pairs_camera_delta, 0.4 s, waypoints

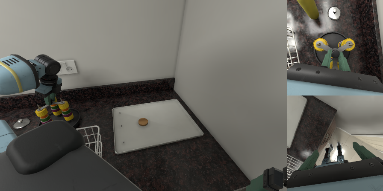R 235 185 190, 13 71 69, 82 32 -48, 110. L -478 26 658, -36 74 57, 15 -56 82, 23. Base. Head 35 34. Camera 554, 0 -83 -56

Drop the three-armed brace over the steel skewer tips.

R: position x=+0 y=+0 z=+0 rotation rx=-0.5 ry=-0.3 rz=+0.4 | L: position x=+0 y=+0 z=+0 rotation rx=-0.1 ry=+0.7 rz=+0.1 grip=+27 | base forward=+0 left=+0 turn_left=+0.0 | head pan=-0.1 tilt=+0.0
